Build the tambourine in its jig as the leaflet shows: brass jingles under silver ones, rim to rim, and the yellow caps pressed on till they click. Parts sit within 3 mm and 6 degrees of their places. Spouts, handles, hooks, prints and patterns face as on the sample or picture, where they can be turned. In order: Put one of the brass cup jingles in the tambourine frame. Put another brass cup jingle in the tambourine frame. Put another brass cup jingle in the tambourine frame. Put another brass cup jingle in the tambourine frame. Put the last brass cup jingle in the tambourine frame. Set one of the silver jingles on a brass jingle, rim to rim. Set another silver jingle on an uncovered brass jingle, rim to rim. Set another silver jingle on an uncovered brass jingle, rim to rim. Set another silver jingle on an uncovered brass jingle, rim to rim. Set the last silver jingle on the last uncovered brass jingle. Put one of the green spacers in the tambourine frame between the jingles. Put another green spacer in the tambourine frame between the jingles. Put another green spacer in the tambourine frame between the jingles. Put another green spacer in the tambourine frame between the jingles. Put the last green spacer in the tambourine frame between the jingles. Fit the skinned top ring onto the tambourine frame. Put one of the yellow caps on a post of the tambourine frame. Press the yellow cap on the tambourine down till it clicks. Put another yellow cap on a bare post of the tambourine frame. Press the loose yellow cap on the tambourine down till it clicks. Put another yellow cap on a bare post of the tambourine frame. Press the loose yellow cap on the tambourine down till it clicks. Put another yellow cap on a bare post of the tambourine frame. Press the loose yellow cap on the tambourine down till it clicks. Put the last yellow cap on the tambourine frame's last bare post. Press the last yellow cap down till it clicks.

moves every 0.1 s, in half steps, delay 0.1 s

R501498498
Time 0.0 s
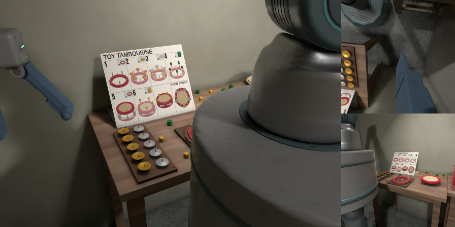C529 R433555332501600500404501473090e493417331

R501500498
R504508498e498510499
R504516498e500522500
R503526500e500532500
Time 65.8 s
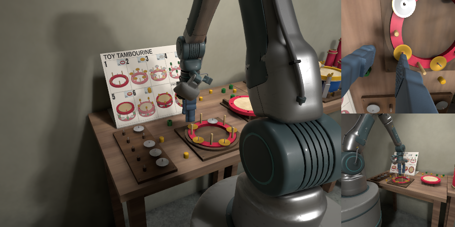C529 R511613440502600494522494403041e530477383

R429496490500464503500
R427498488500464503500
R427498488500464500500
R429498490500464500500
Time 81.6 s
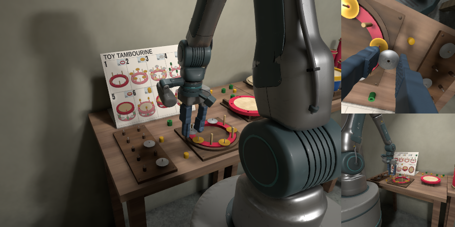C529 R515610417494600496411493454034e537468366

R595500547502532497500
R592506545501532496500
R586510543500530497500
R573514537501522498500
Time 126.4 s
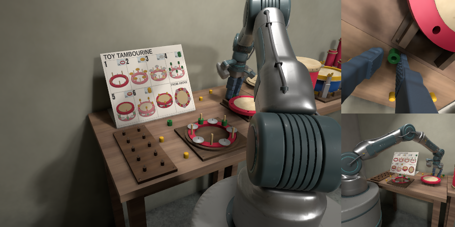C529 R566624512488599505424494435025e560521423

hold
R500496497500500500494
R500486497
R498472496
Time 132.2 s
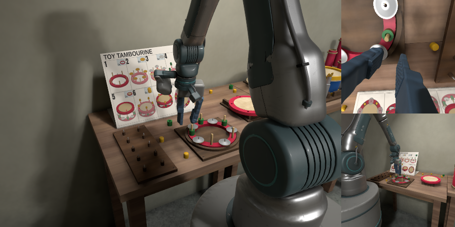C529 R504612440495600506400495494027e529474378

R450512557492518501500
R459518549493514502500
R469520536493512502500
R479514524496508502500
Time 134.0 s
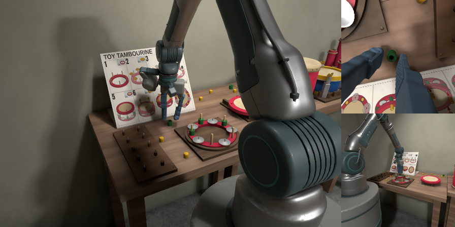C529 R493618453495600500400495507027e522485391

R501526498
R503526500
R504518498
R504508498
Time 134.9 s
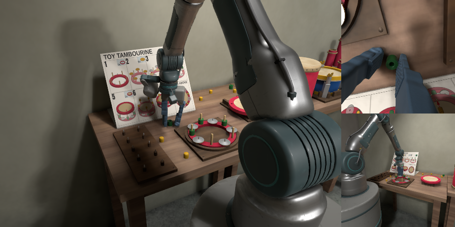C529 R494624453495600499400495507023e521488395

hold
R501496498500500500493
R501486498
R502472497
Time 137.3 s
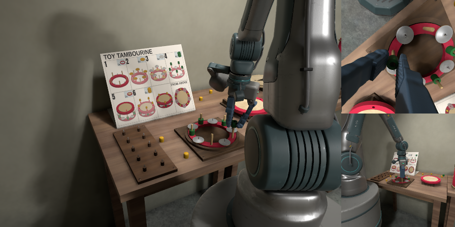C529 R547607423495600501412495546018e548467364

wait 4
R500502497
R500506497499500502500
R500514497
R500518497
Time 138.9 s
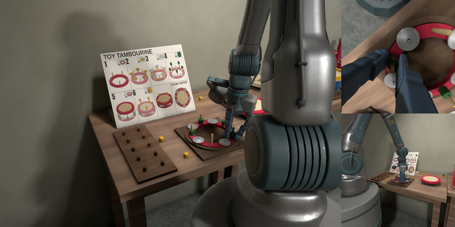C529 R547618423495600501412495547018e549471375

R500498497
hold
R500498497498500499510
R500498497498500499508
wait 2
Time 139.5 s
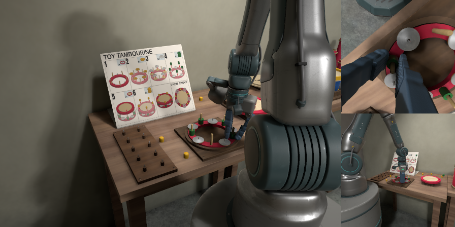C529 R547618423495600500412496547026e548471375

hold
R497494500
R497488500
R497474500
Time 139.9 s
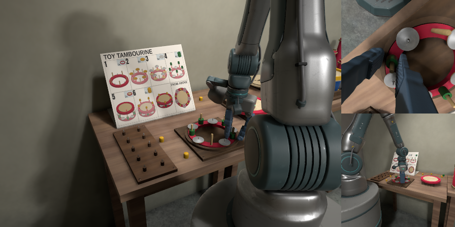C529 R547617423495600500412496547027e548471374

R500462503
R506458525503498500500
R511458554507498498500
R517468582509494495500
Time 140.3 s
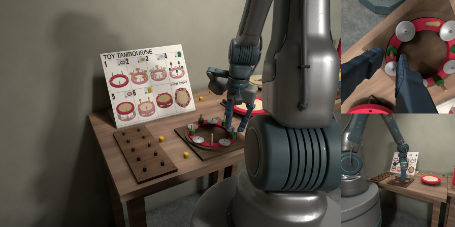C529 R548609429496600503411495546027e548469370

R521478599512490494500
R522488607515490494500
R523494610518490494500
R523498610518490494500
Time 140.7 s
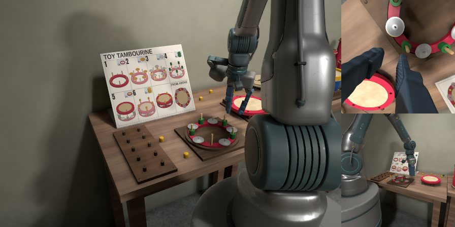C529 R552606449499599511408495539027e549472376

R523498610518490494500
R523496610518488494500
R523496610517488495500
R521496609517490495500
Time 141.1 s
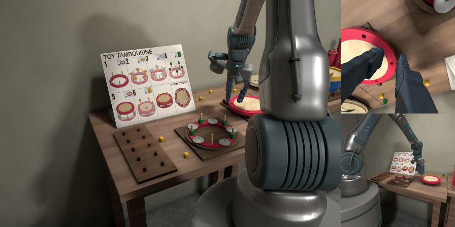C529 R558607477502597523405495530027e551480390

R520496610519490495500
R520496610519490495500
R521496609518490496500
R523496610518490496500
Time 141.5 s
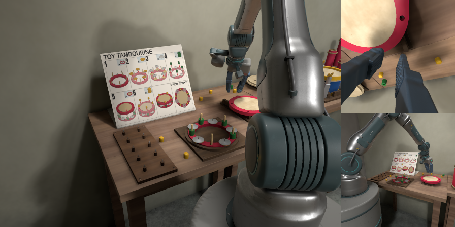C529 R563607501503594535403495522027e553490401

R521496611518490496500
R520500610518488496500
R518504609520488498500
R519514605520490498500
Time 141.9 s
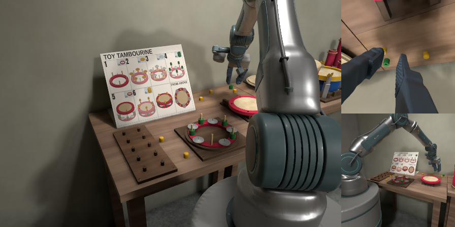C529 R567607522502590544401495514027e556499410

R519524599518492499500
R515530581514494498500
R513530561508496499500
R506522541506498499500
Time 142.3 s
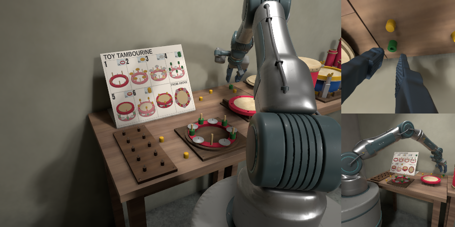C529 R571614544499585553400495508027e559520422

R503514522
R498504509
hold
hold
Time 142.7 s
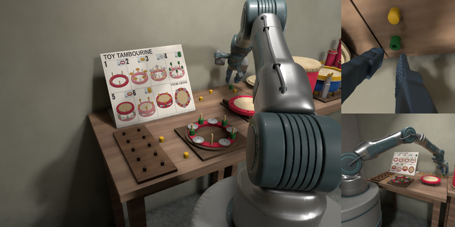C529 R572616547499584554400494507027e560524424

hold
R500506497
R500516497
R500524497
R501524498
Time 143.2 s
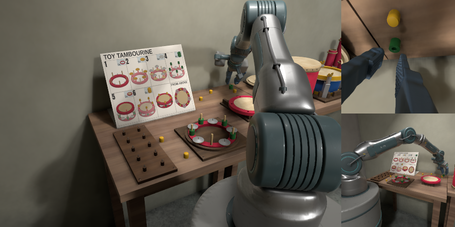C529 R572619547499584554400494507027e560526425

R502516497
R501508496
R500500497
hold
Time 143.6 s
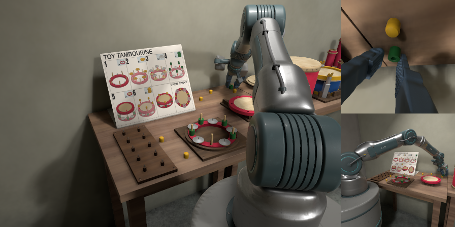C529 R572623547499584554400494507027e560528426

hold
R498498499500500500488
hold
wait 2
R500498497500500500493
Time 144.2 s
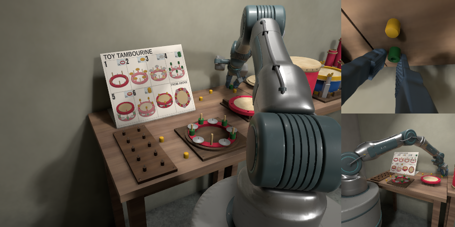C529 R572623547499584554400494508018e560528426

hold
hold
R500486497500500500505
R498472493
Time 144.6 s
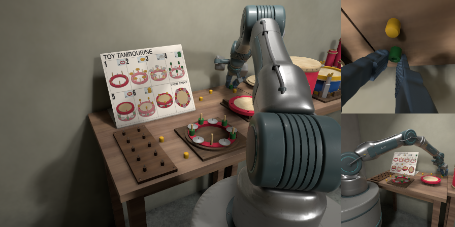C529 R572622547499584554400494507017e560528426

R493450479501506498500
R489436463501514498500
R484426446500524500500
R482430429499534502500
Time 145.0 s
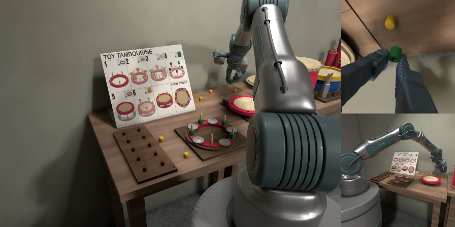C529 R570610540505584554402495518017e557513419

R477448416500538500500
R475466406498538499500
R474484400497538500500
R474494398497540500500
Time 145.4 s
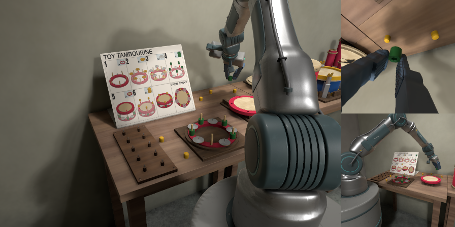C529 R565602521520584551411494544017e550495407

R471498398498540499500
R471498398498540499500
R472498396498540499500
R474500395498540499500
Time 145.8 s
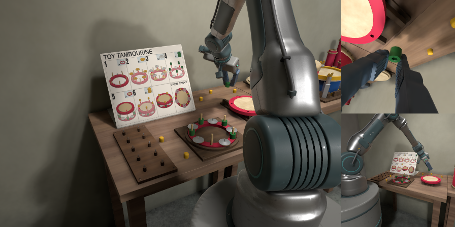C529 R560602501532584544425494566017e544488400

R472500394498538499500
R471500395497538500500
R472498396497540500500
R472500396497540500500
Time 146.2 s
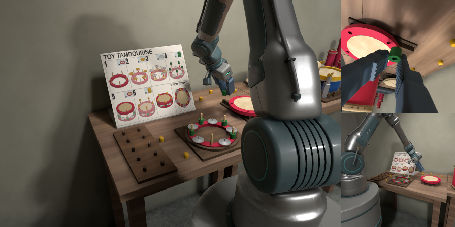C529 R553602476545584531449495586017e536480389

R471500395498540499500
R472500394498540499500
R472498394497540500500
R471498395499540502500
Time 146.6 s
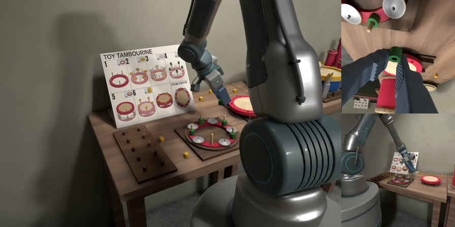C529 R547601454552584518476495597017e531476381

R469500394499540502500
R469500394497540500500
R471502395497540500500
R470506400497538500500
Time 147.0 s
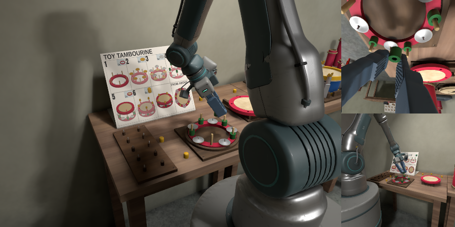C529 R540602431555584502505494600017e528473375

R473512412497526500500
R479514430497512500500
R486512450
R491508470499502502500
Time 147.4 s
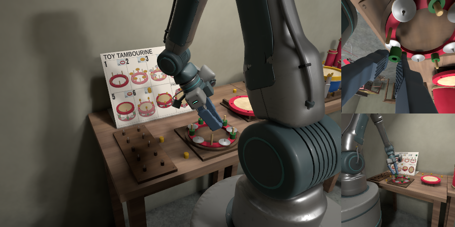C529 R536604416555583496516494599017e525472371

R496502486499502502500
hold
hold
hold
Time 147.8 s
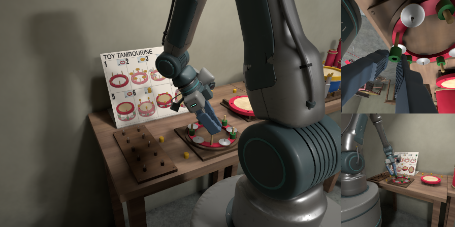C529 R535605414554584495517495598017e525472371

R502504497497500500500
R504508495494500501500
R502514497494500501500
R501518498
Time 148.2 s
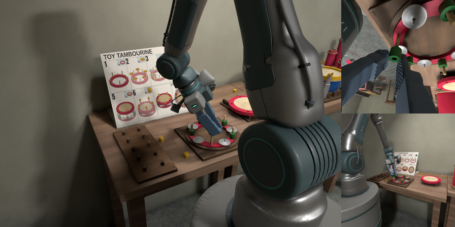C529 R535607414554584492517498598017e525473373

R501524498
R501526498
R501528498
R501526498
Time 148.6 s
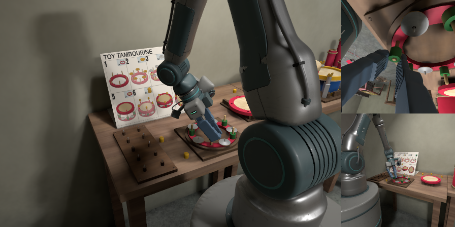C529 R535613414554583492517499598017e522476378

R501518498
R501510498
R500504500
hold
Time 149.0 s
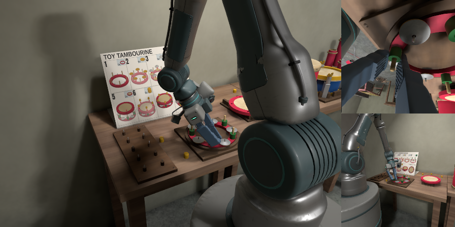C529 R535616414554584492517499598017e521478380

hold
hold
R501498498500500500510
hold
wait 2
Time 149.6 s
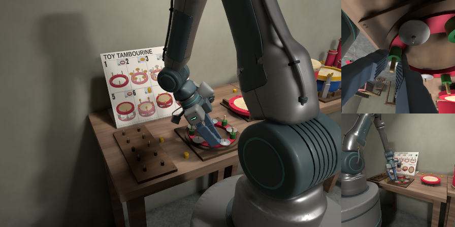C529 R535616414554584492517499599028e521478380

R501496498
R500492500
R502482501
R502468501
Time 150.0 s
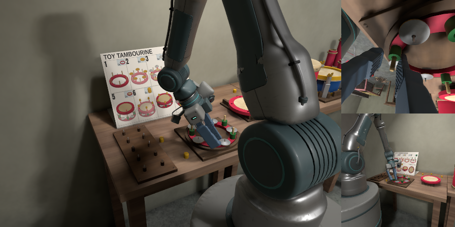C529 R535615414554584492517499599027e522477379

R504460501497500500500
R507458501490500503500
R512464504481500505508
R517474508471500510500
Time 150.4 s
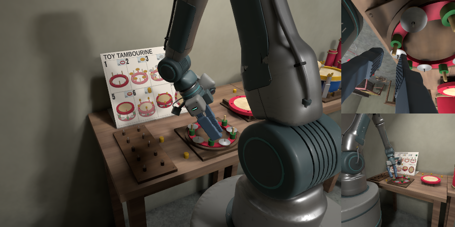C529 R536607415553584488517504598027e526474375

R520484511466500514500
R524490511466500517500
R524496511468500521500
R526498513471498523500
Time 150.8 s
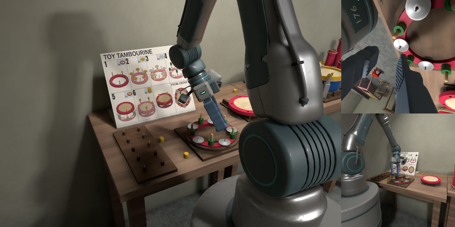C529 R540604418543584467515530594035e532477382

R523498513473498524500
R522498515476498527500
R522498515478498531500
R522496515481498534500
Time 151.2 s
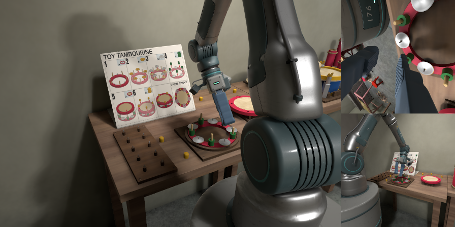C529 R545604421526583450506550586035e539481390

R522498515484500533500
R522498515487500533500
R520498516490498535500
R520498516491498537500
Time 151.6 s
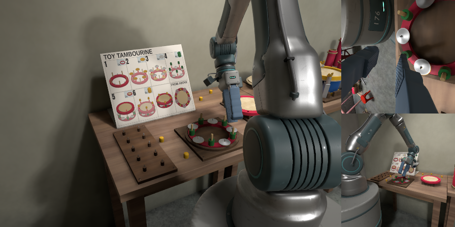C529 R550604425505580441491560580035e548485396

R520498516494500536500
R520496516499500537500
R519496518501500537500
R519498518503502538500
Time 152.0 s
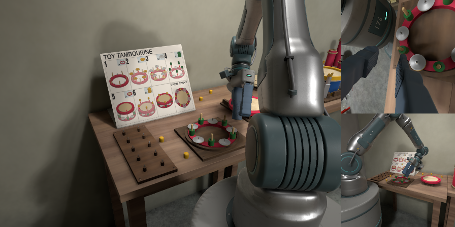C529 R555604429483577438473557578035e557489401

R519498518506502538500
R519496518510502536500
R519496518513502536500
R519496518513502536500
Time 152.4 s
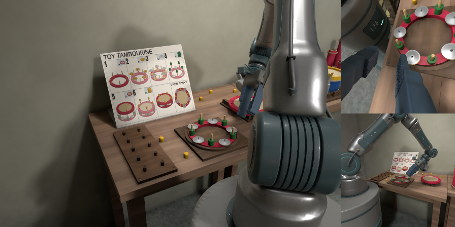C529 R559604434461572442460543581035e567494403

R519496521514502534500
R519496521518502532500
R519496521521504532500
R521496519522506530500
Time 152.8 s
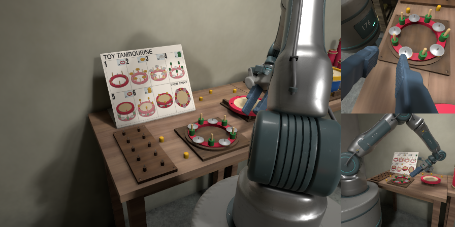C529 R564603439442566452453521586035e576498403

R522498520523506529500
R521496522526504528500
R521496522527504527500
R521496522527506524500
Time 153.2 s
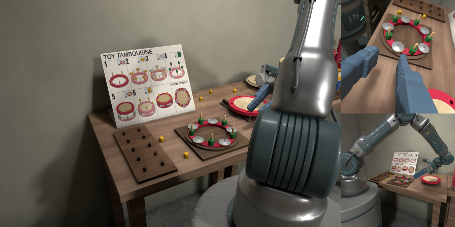C529 R569603444427558465454494589035e585501403

R522496520528508522500
R522496520531508522500
R521494522532508520500
R521496522532508518500
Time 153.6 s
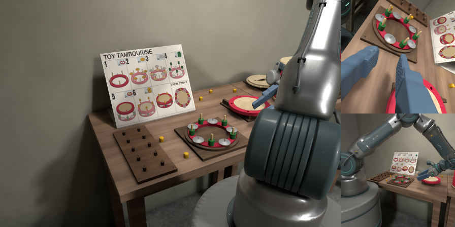C529 R574603449416551482462467587035e592505401

R524496521533510516500
R524496521534510515500
R524494521534510512500
R523496523535510510500
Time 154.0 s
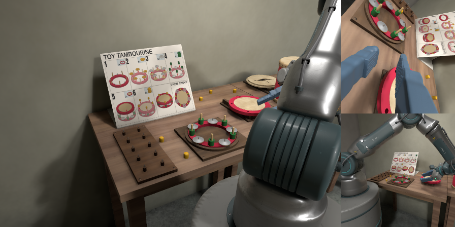C529 R579602453410543498472445579035e597507400

R524496521535512510500
R524496521535512507500
R525494523535512505500
R525494523535512505500
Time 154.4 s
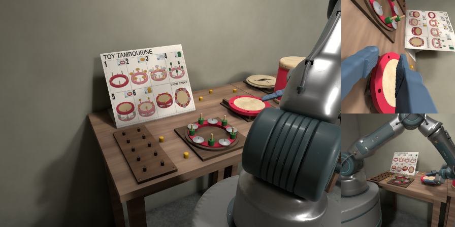C529 R585602460408534518483422561035e603510397

R525496520536514503500
R525496520537514501500
R525494520536514500500
R525496523534516499500
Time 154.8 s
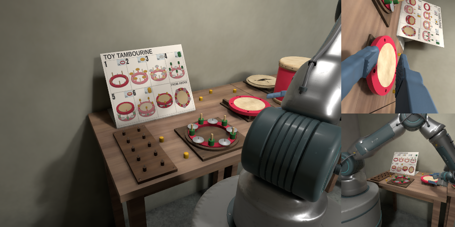C529 R591601465410525535490408539035e607513396

R525498523534516496500
R525502520535516495500
R522510517529514495500
R520524516521512496500
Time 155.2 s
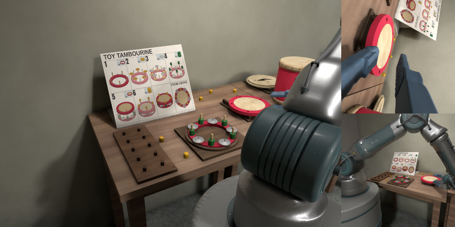C529 R596602469415518549490402518035e610515395

R514528511512508497500
R508524503
R501514498
R498506499
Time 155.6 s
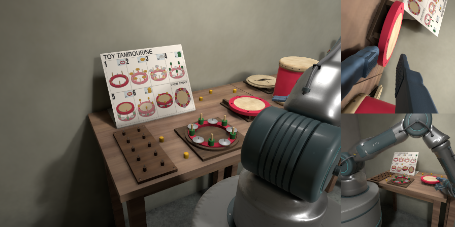C529 R599608472418514556489401508035e613521396

hold
hold
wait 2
R492500501
R485502506
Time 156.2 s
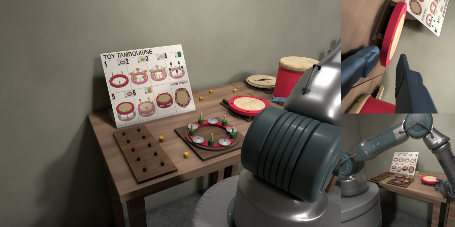C529 R599609472418514556489401508035e613522397

R480504509
R477502513
R480500512
R487498507
